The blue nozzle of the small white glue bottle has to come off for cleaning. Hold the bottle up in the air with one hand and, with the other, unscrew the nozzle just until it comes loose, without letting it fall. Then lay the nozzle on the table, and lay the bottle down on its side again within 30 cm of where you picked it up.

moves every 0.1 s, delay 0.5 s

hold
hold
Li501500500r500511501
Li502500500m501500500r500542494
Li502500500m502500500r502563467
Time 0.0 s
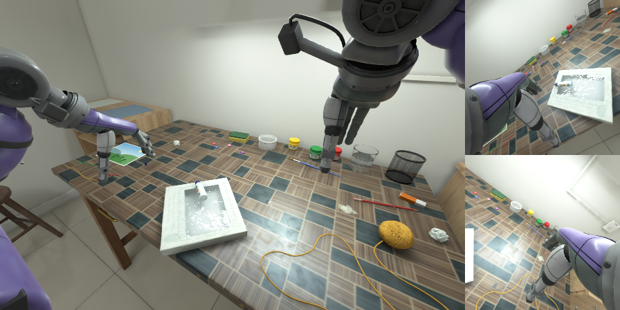C530 R544538320500600500551500586096t515488623i521606624m504606625r487607622e588510251 L442558338500600500449500414096t515512623i521394624m504394625r487393622e390559280

Lr503550448
Lr503523456
Lr501504479
Lr500500492
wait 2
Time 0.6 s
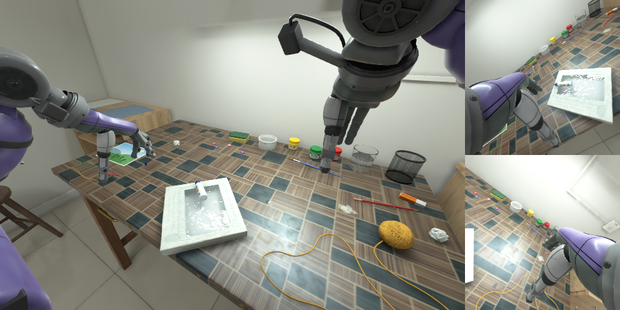C530 R544538320500600500551500586096t515488623i521606624m504606625r487607622e588510251 L442558338500600500449500414096t515512623i523395624m505394625r488438613e390559280

Ri501500500r500489501
Ri502500500m501500500r500458494
Ri502500500m502500500r502437467
Rm502500500r503450448
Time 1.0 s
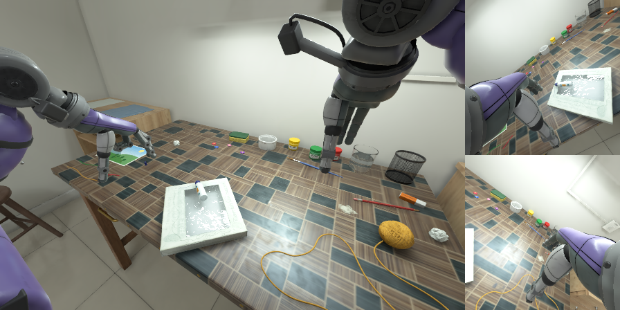C530 R544538320500600500551500586096t515488623i521606624m504606625r487607622e588510251 L442558338500600500449500414096t515512623i523394624m506394625r490461569e390559280

Rr502478458
Rr501496480
Rr500499493
Ri500498501r500500494 Li500502501
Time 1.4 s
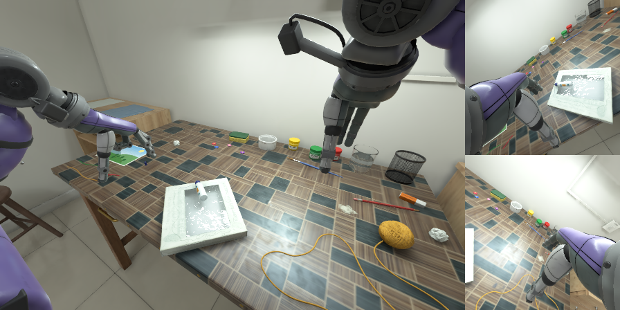C530 R544538320500600500551500586096t515488623i522605624m504606625r487590622e588510251 L442558338500600500449500414096t515512623i523394624m506394625r490460567e390559280

R501501500499503501500t500506501i500491501m500494500r500501496 L503502502500502500500t500494501i500509501m500506500
R502502500497509503500t500511501i500486501m500488500 L509504505500505500500t500489501i500514501m500512500
R505504500493518506500t500511501i501488500m500488500e490491504 L518509511500510500500t500489501i501512500m500512500
R508505500489527509500t500512500i501490500m500488500e485482503 L528514517500516500500t500488500i501510500m500512500
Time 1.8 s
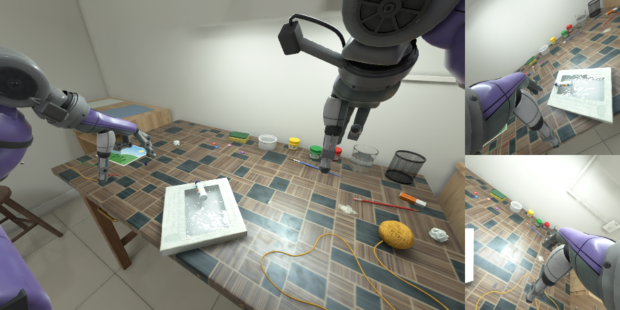C530 R544538320500600500551500586096t515488623i523606624m506606625r490540572e588510251 L442558338500600500449500414096t515512623i523394624m506394625r490460567e390559280

R511506499487535511500t500513500i500489500m500488500e482482505 L536517521500522500500t500487500i500511500m500512500
R512507498485540512500t500512500i500489500m500488500e481487507 L541520524500525499500t500488500i500512500m500512500
R513509498484542513500t500513500i500489500m500488500e482494509 L542522525500524499500t500488500i500510500m500512500
R513509498484542513500t500511500i500488500m500488500e485501510 L538523523501521499500t500493500i500502500m500503500r500500499
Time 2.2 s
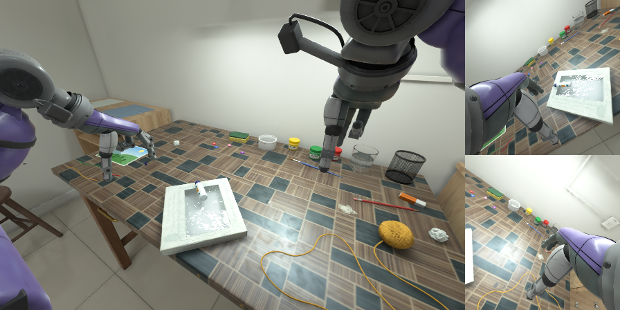C530 R545538319498600498557503582089t515494624i523596626m506600625r490540566e587510252 L444558340500600500446500416089t515506624i523404626m506400625r490460567e390558281

R513508497484542513500t500510500i500494500m500488500e487502509 L533524520501516499500t501479497i499509499m500509498r500500497
R512509496485541513500t500508500i500494500m500495500e493504506 L527524517501510499500t500499500i500501500m500503500r500499500
R512509495484543514500t500502500m500496500e495503505 L520521513501507499500t500493499i500506499m500506499r500499500
R512509495484542514500t500503500e499503502 L512514507t499508501i500497500m501498501r500500501
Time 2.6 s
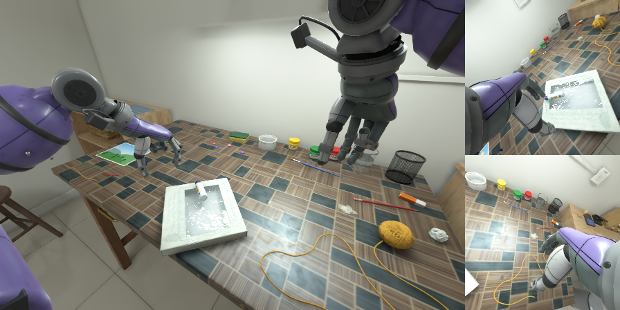C530 R548541318477596485587528542059t515509624i524582626m506584625r490540566e580503254 L459566348499600499423499437059t515491624i524418626m506416625r490460567e391546287

R510507495485540512500t500506499i499496499m500495499r500500499e504505500 L506508503501501499500
R509507495486537512500t500502500i500500499m500499500r500500499e512509498 Lt500505501m500498501
R507506496489528510500i500501500m500501500r500500501e515510496
R505505497493519506500r500500501e514507495
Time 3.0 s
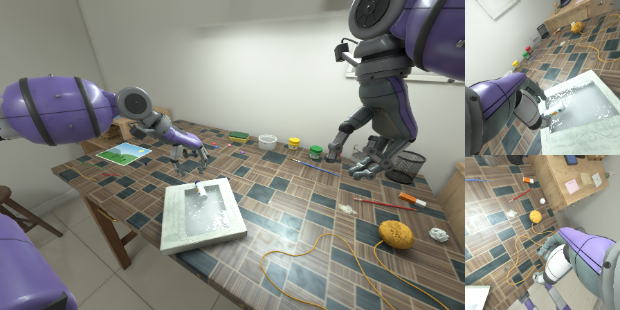C530 R552545317447584488584548474034t515522624i524572626m506571625r490540566e574504258 L473576357499600499409499458034t516475623i523427625m506425624r490460565e399522297

R502502498496510503500e508504497 L500500500
hold
hold
R500500500500500500500 L500501500
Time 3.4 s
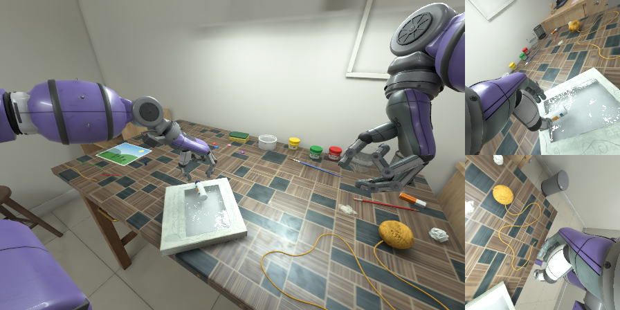C530 R556548316430571508541549423026t515526624i523567625m506567625r490540566e577506258 L477580359500600500408500461043t515482624i523424625m507424625r490460566e403520300

L500506500
L500512500
L500521500
L500526501
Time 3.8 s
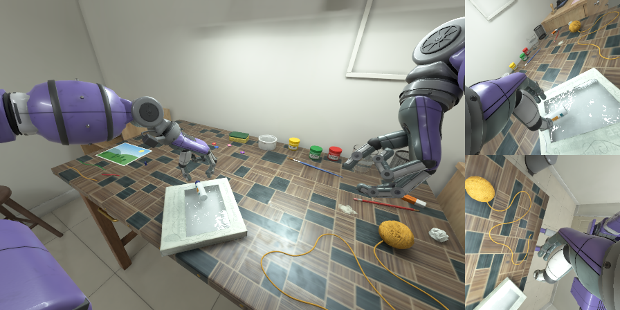C530 R558549315428568516522544413029t515525624i524569625m506569625r490540566e580508256 L477580359500600500408500460044t515482625i523424625m506424626r490460566e402520300

L500525500
L500520500
L500513500
L500507500
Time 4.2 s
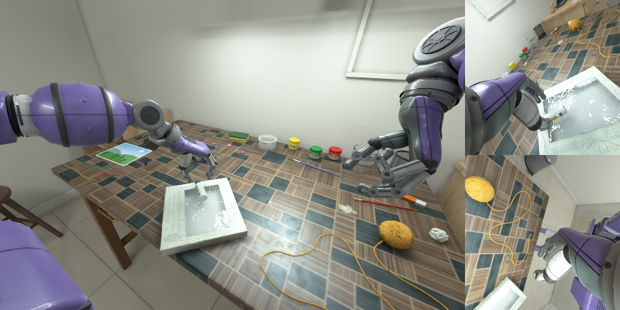C530 R558549315428568517522544413030t515525624i524569625m506569625r490540566e580508256 L477583359500600500408500460044t515482625i523424625m506424626r490460566e403521300

L500503500
hold
hold
Lt500496500i500502500m500503500
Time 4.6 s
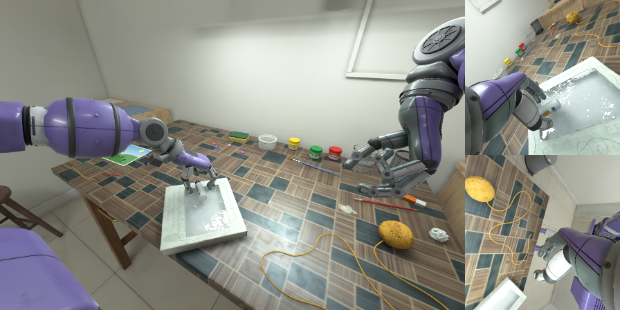C530 R558549315428568516522544413030t515525624i524569625m506569625r490540566e580508256 L477593359500600500408500460044t515482625i523424625m506424626r490460566e404522302

Lt500494500i500504500m500505500
Lt500494500i500504500m500505500
Lt500494500i500504500m500506500
Lt500495500i500504500m500506500
Lt500495500i500504501m500506500
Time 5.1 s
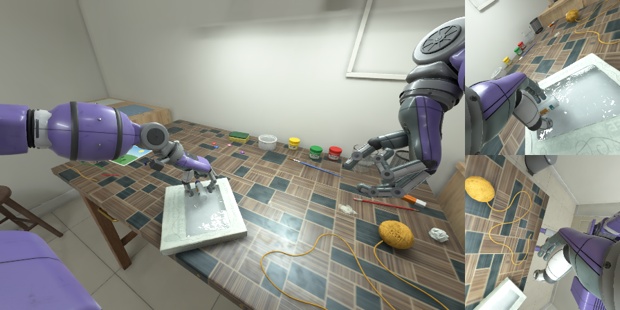C530 R558549315428568516522544413030t515525624i524569625m506569625r490540566e580508256 L477595359500600500408500460043t515482625i523424625m506424626r490460566e404523303

Lt500495499i500504500m500506499
Lt500494500i500505500m500506500
Lt500495500i500506500m500505500
Lt500501500i500505500m500499500
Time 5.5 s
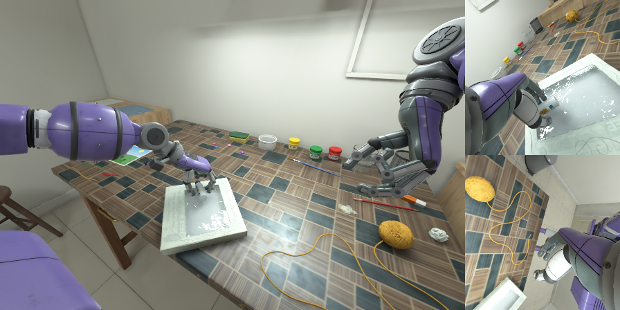C530 R558549315428568516522544413030t515525624i524569625m506569625r490540566e580508256 L477595359500600500408500460031t515476625i523429625m506431626r490460566e404523303

Lt500500499i500506500m500499499
Lt501487496i500505498m500507497r500500499
Lt502475493i499509497m500512496r500500497
Lt503467488i498512495m499515494
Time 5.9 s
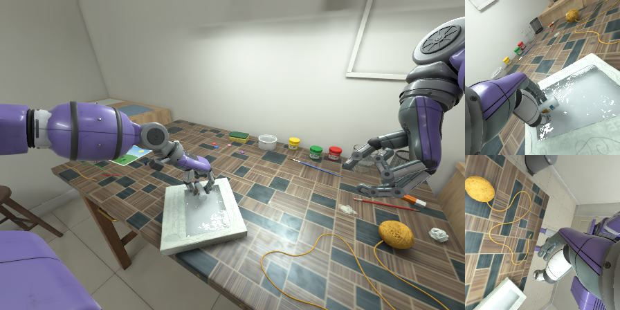C530 R558549315428568516522544413030t515525624i524569625m506569625r490540566e580508256 L477595359500600500408500460022t515472625i523434625m506436626r490460566e404523303

R500501500500501501500 L500499500t503469488i498513495r500500497
R501502499498505502500 L500496500m499515493r500500497
R503502498496511503500 L500492500
R505504497492521507500 L501483500500501500500t503471489r500500497
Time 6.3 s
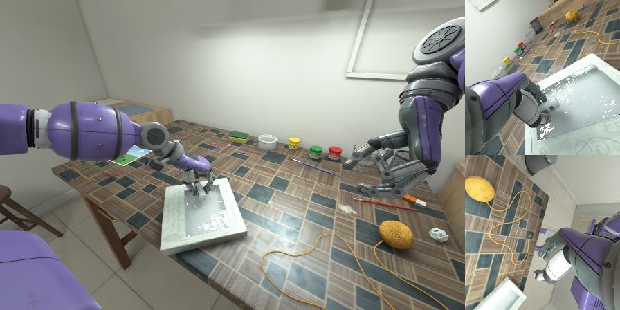C530 R558549315428568516522544413030t515525624i524569625m506569625r490540566e580508256 L477595359500600500408500461019t515472624i524438626m506438625r490460565e404523303

R506506496487529510500 L503474499501502500500
R507505496482534512500e523508484 L507472496504506500500r500499497
R505503497478534514500 L512476492507511501500
R502502498473533517500 L518483488511517501500
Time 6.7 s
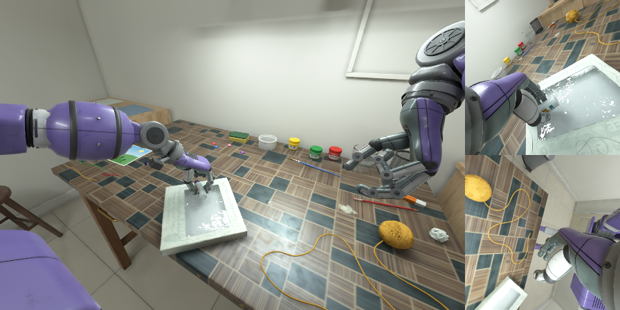C530 R558549315428567519516543411030t515525624i524569625m506569625r490540566e581509256 L477594359500600500408500460017t515470624i524437625m506438625r490460561e404523302

R501502499470531518500 L524489486513521501500r500499499
R501501499469529518500 L526494485514523501500
R500500499468529519500e518511482 L526496484515524501500e503498503
R500500500469529520500 L526496484515524501500r500499499e506498505
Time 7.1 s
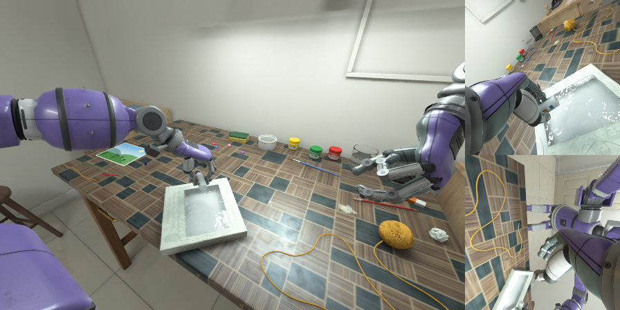C530 R561551314431562537470521407030t515525624i524569625m506570625r490540566e590512250 L479584358500600504406501467017t515470625i524438625m506438625r490459558e403521301

R501500500469529520500 L526496484515524501500e509495506
R501500499469528519500 L526496484515524501500
R500500499469528519500e516498468 L525496484515524501500
R500500500469528519500e516500465 L524496484515524501500
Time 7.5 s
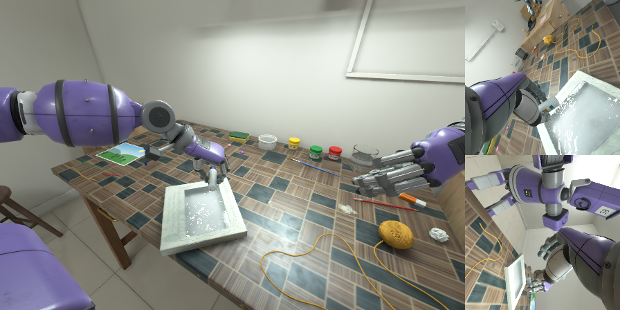C530 R561552314433562540432469434030t515525624i524569625m506570625r490540566e598519244 L489579353503597524400503499017t515470625i524438625m506438625r490458557e404519301

R500500500469528518500 L524497485515524501500
R500500499468529518500 L525497485515524501500
R500500499469529518500e510501465 L524496485515524501500
R500500500470529518500 L524496486515524501500
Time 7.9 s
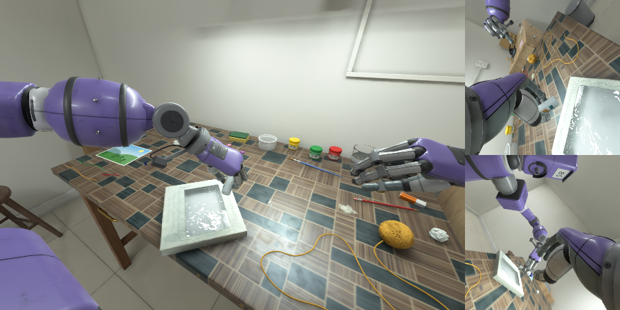C530 R561551314432562540430429492030t515525624i524569625m506570625r490540566e606521232 L501577346514589544407497536017t515470625i524438625m506438625r490457556e408517304

R500499500470529518500 L525497486515524501500
R500499500469529518500 L525496486515524501500
R500500500469528518500 L524496486515524501500
R501500500468529519500e495481496 L525496487515524501500
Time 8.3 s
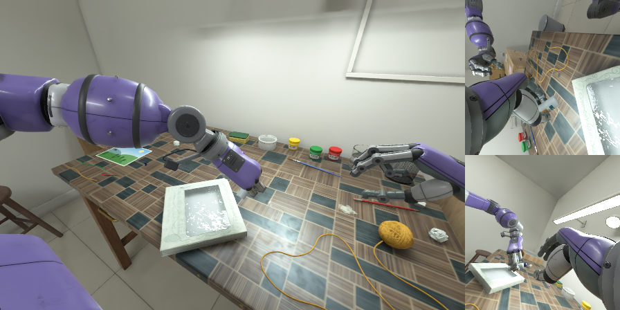C530 R561552314432562540462424554030t515525624i524569625m506570625r490540566e612520217 L513575340530578555426483565017t515470625i524438625m506438625r490457556e414515308

R501501501469529518500e498493501 L524497488514523500500
R500501500468528518500e500505509 L522497488514522500500
R500501500468528518500e500508516 L519497490512519501500
R500501500468529518500e497504523 L515497493509514501500
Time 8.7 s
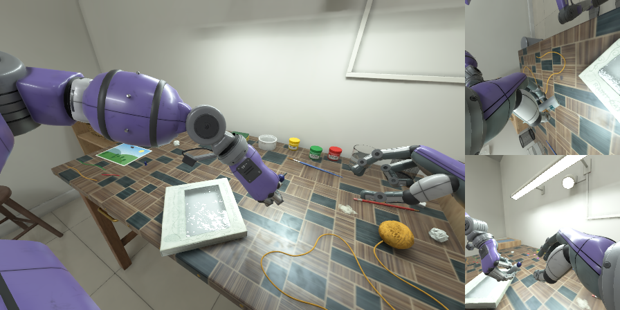C530 R561551314432561540513456589030t515525624i524569625m506570625r490540566e614517206 L525573334550565557454465581017t515470625i524438625m506438625r490457556e421513311

R500501500468529518500e493496527 L509498496506509500500
R501500500468528518500 L504499498
R501500500468528518500 L501500499501501500500
R500500501468528518500
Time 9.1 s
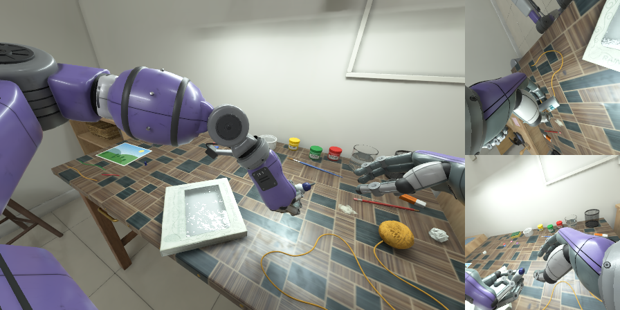C530 R561551314432561540557510582030t515525624i524569625m506570625r490540566e613514206 L536571328568554549483446583017t515470625i524438625m506438625r490457556e430512315

R499501501470527517500
R495504503474523514500
R491508505480518511500e485495525
R487513508488511507500
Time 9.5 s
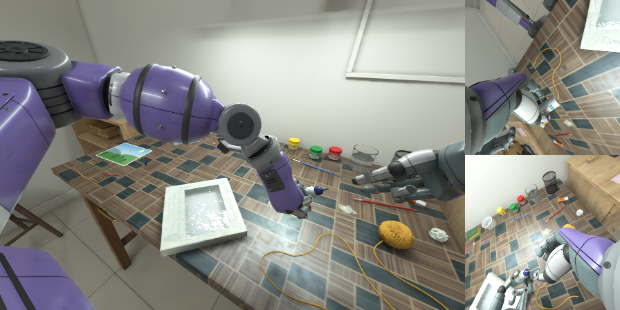C530 R561552314432561540573559534030t515525624i524569625m506570625r490540566e610513217 L539570326573551545493440580017t515470625i524438625m506438625r490457556e434512316

R486514509495505503500 L500500500
R488512507498502501500
R492507505
R496504503
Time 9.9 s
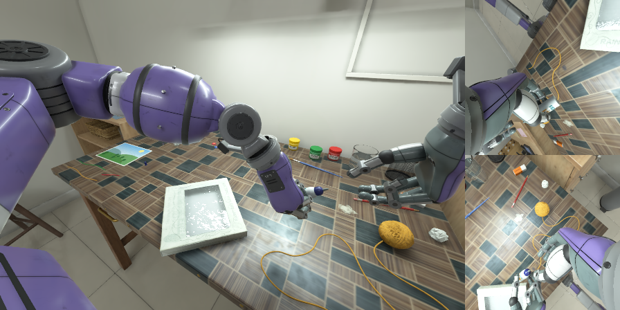C530 R560552315432562540560578483030t515525624i524569625m506570625r490540566e604509230 L539570326573551545493440579017t515470625i524438625m506438625r490457556e434512316

hold
hold
hold
R497502502500499500500t500503500i500499500m500499500
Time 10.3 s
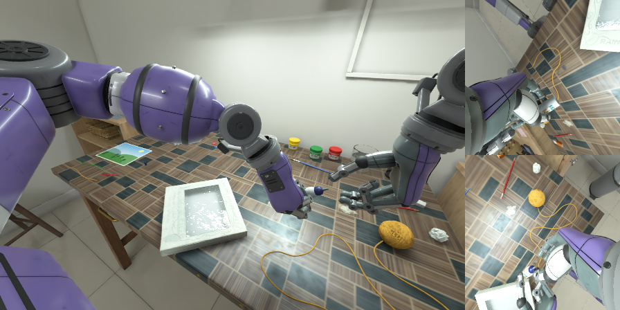C530 R554558318432562540552579467030t515525624i524569625m506570625r490540566e600509237 L539570326573551545493440580017t515470625i524438625m506438625r490457556e434512316

R493505505t501509498i500496499m500496499r500500498
R490509508499499500500t500503500i500498500m500499500r500500499
R488510508499499500500t500498500m500499500
R490508506r500500501
R494505504 Lt504471489m499516493
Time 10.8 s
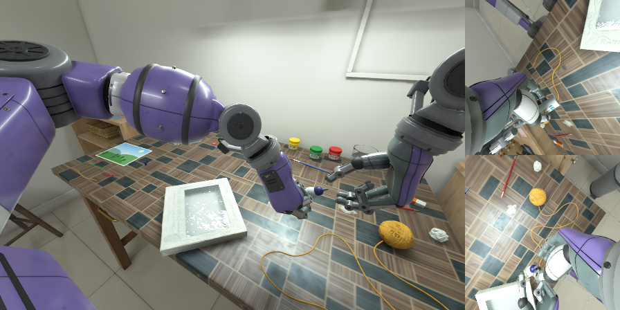C530 R553559319432562540552579467030t515525624i524569625m506570625r490540566e599510238 L539570326573551545493440580017t515470625i524438625m506438625r490457556e434512316

R498503502
hold
hold
hold
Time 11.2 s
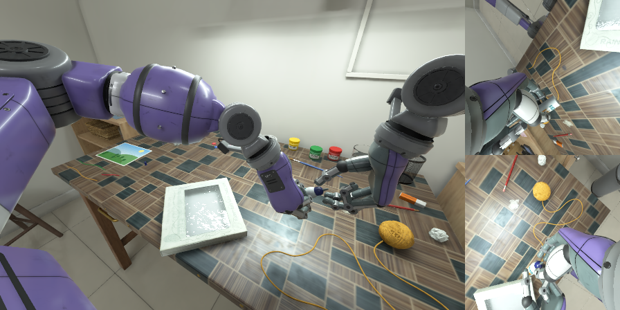C530 R549562322432562538553578467024t515528624i524567625m506567625r490540565e597511242 L539570326573551545493440580017t515470625i524438625m506438625r490457556e434512316

R499499500t500504500i500495500m500496500
R499499501
Rt500504500i500495500m500495500 Lt501471489m500515493
Rt500504500i500495500m500495500
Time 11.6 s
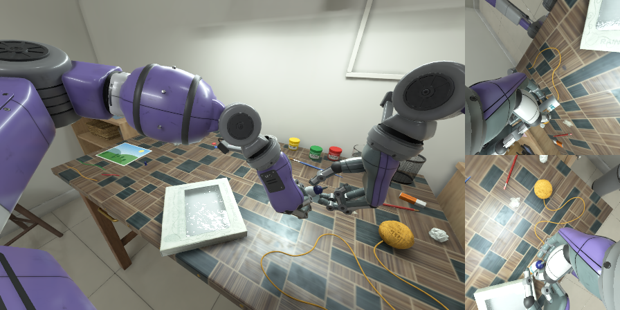C530 R548564323432562539553578467026t515526624i524567625m506567625r490540566e596512244 L539570326573551545493440580017t517470625i524438625m505439625r490457556e434512316

Ri500495500m500495500
Rt500503500i500494500m500495500
Rt500499500i500499500m500495500
Rt500504499i499497499m500499499
R500499500t501513496i499494497m500496497r500500498
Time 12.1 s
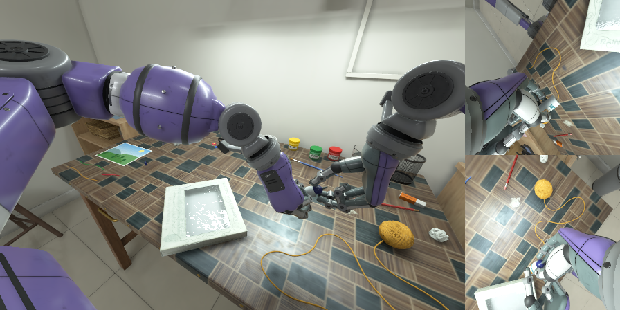C530 R548563323432562539553578467018t515530624i524562626m506563625r490540566e596512244 L539570326573551545493440580017t516470625i524438625m505439625r490457556e434512316

Rt502517495i499492497m500495497r500500497
Rm500494497r500500497
Rt501515495i498492497m500493497r500500497
Rm500492497r500500497
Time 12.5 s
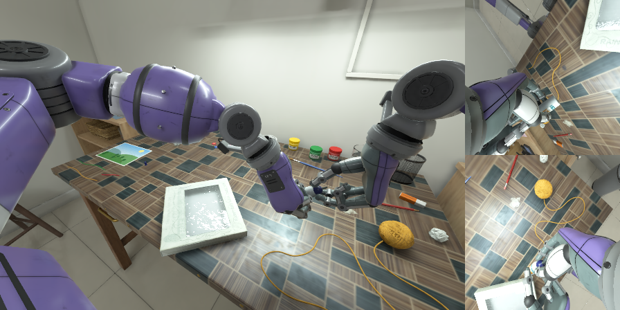C530 R548563323432562539553578467012t515531625i524558626m506558626r490540566e596512244 L539570326573551545493440580017t516470625i524438625m506439625r490457556e434512316

Rt501515495i498491497r500500497
R500500500503497499500i498491497r500500497
R500500500516485491500r500501497
R501500500531472483500t501514495i498492497r500501497e515496478
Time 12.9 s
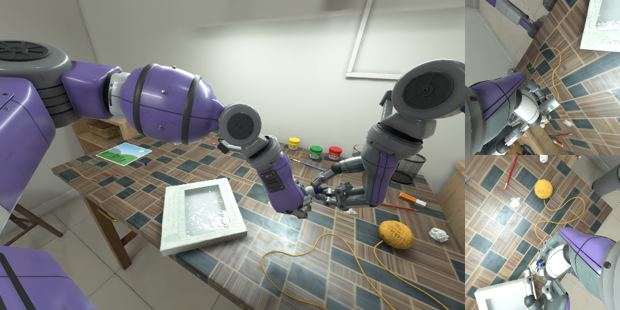C530 R548563323432562539553578467009t516534624i525558625m506558625r490540563e596512244 L539570326573551545493440580017t516470625i524438625m506439625r490457556e434512316

R501499499537467480500t501515495i498491497
R500499499539465479500t499517494i498490496r500501498
R500499500539465479500t496514495i498491497m499497498e520513472
R500499500539466479500t495516494i497490496m499497498r500502499
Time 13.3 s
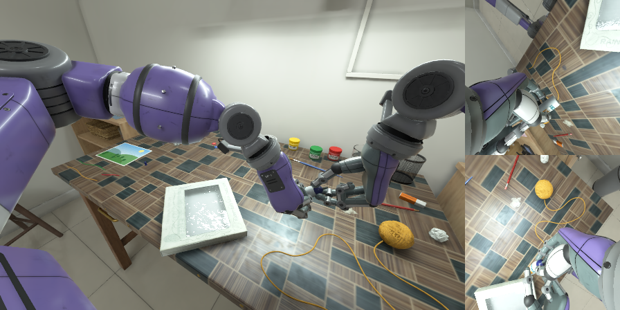C530 R548563323431562538554579470009t515534624i525557625m507558625r490540560e596512243 L539570326573551545493440580017t516470625i524438625m506439625r490457556e434512316

R500499500539466479500t497517494m500494497
R500500500538466479500t500518493i498489496m500491496
R501500500538466479500t502519493m500490495
R501500500538466480500i498489496
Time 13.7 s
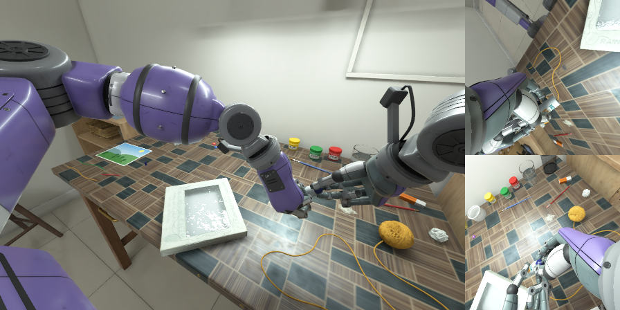C530 R548563323431562538573557538007t520534624i524558626m506555624r490541557e604513232 L539570326573551545492440580017t516470625i524438625m506439625r490457556e434512316

R501500500539465480500 Lt500471489
R501500500538466480500
R500500500539465479500e495523516
R500500499539464479500
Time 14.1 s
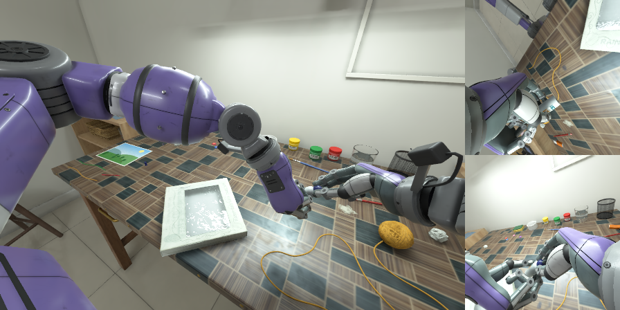C530 R547563323431562538551504586008t515534624i523557625m506558625r490543556e612524222 L539571326573551545493440580017t516470625i524438625m506439625r490457556e434512316

R500500499539465479500
R500499500539465479500
R500500501538465479500
R500499501538465479500
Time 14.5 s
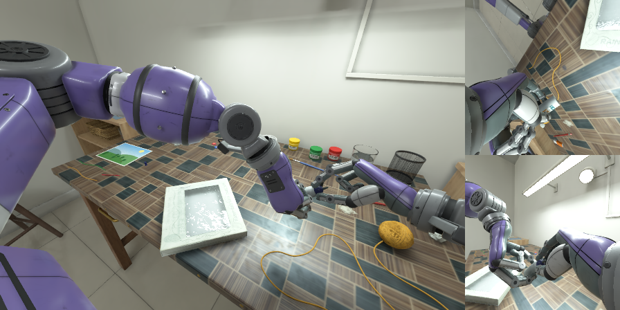C530 R548563323432562538488439578008t516534624i524557625m506557625r490543556e613535220 L539570326573551545493440580017t516470625i524438625m506439625r490457556e434512316

R499499500538465479500e471486540
R499499500537466478500
R499498501538465478500
R499498501539464478500
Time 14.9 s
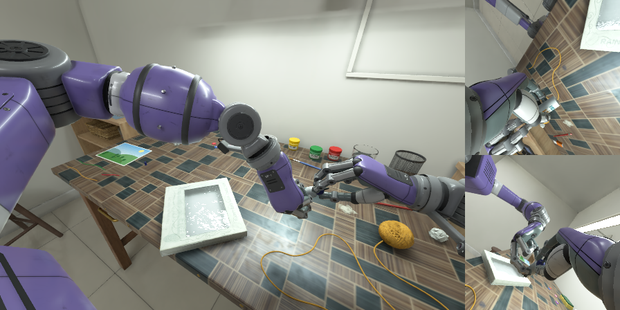C530 R548563322432562539437423513008t516534624i524557625m506557625r490543556e608541232 L539570326573551545493440580017t515470625i524438625m506439625r490457556e434512316

R499498501538466478500
R499498501539465477500
R499498500539465477500
R499499500538465478500e507474488
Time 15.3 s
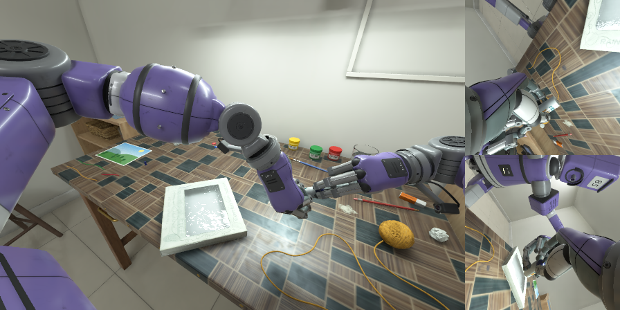C530 R548563322431561539430460440008t516534624i524557625m506557624r490543556e596537249 L539570326573551545493440580017t514470625i524438625m506438625r490457556e434511316

R500499500538465479500
R500499500538466479500
R500500501538466479500
R500499501539466479500 Lt503471489m500516492
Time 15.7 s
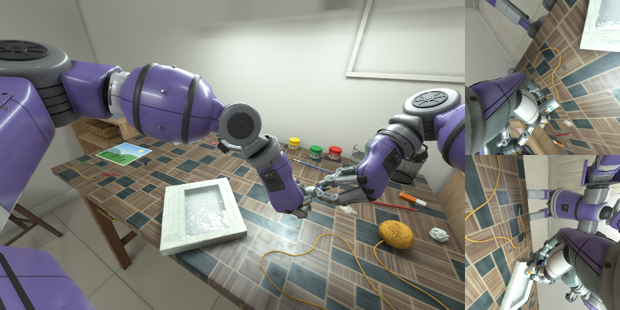C530 R548563322431562538472526408008t516534624i524557625m506557624r490543556e589527255 L539570326573551545493440580017t514470625i524438625m506438625r490457556e434511316

R500499500539466478500e520494472
R500499499538466479500
R499499499538466479500 Lt501471489m498514493
R500500500538466479500t500520492m499492496
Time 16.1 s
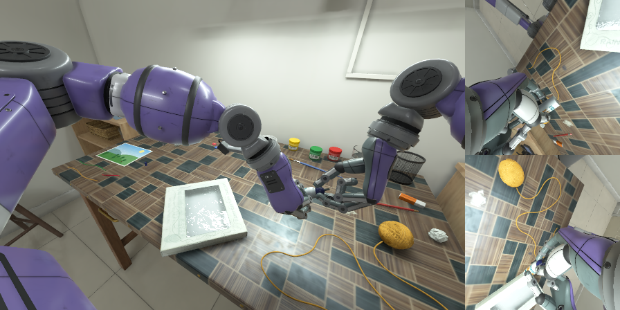C530 R548563322431562538532573440008t516534624i524557625m506557624r490543556e594519249 L539571326573551545493440580017t515470625i524438625m506438625r490457556e434512316

R500500500538466479500
R500500500539465479500e517524471
R500500500538466479500
R500500500538466479500
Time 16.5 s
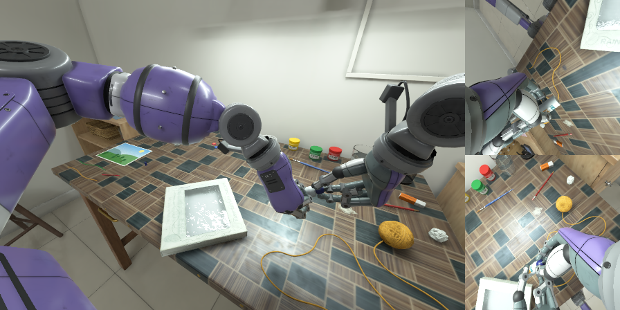C530 R548563323431562538570570514008t516534624i524557625m506557624r490543556e603517237 L540570326573551545493440580017t516471625i524438625m508439625r490457556e434512316

R500500500538466480500
R500501499539464479500
R500501500539465479500e497496509
R500500501540465479500e492492522
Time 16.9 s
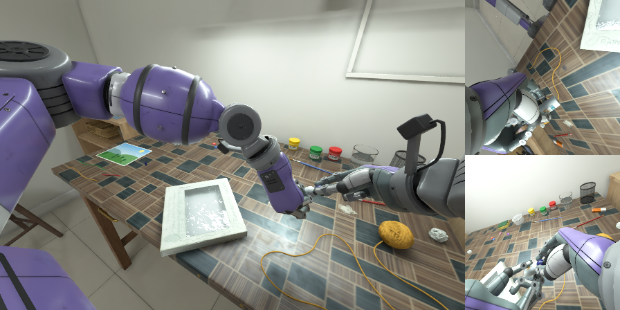C530 R548563322431562538559518578007t515535623i524557625m505558625r490543556e611526224 L539570326573551545493440580017t516471625i524438625m508439625r490457556e434512316

R500500500539465479500e487489532
R500500500538465479500e483490537
R500500501538465479500e479494540
R499500501539464479500e473493544
